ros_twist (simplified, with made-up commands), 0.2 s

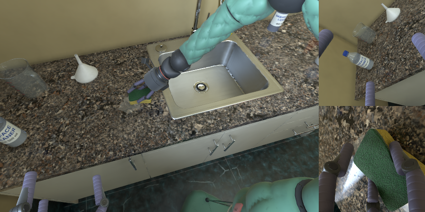R 673 -268 951, 60 45 -66, 25 -89 -38, 53. L 528 104 1224, 76 -63 -17, -64 -68 -35, 102. Camera 355 55 1524, 29 -46 -84, -87 -50 -3

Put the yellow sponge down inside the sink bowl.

right_twist: {linear: {x: -0.104, y: -0.145, z: 0.058}, angular: {x: 0.00, y: 0.00, z: 0.00}}
right_gripper: {position: 0.052}
left_twist: {linear: {x: 0.000, y: 0.000, z: 0.000}, angular: {x: 0.00, y: 0.00, z: 0.00}}
left_gripper: {position: 0.102}
